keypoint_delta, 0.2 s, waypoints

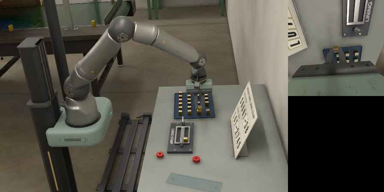R 166 897 1590, 0 100 0, -100 0 10, 15. Base. Camera 977, -4 46 89, 100 9 0

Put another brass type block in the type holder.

R479500454482501501512500499 B500500500
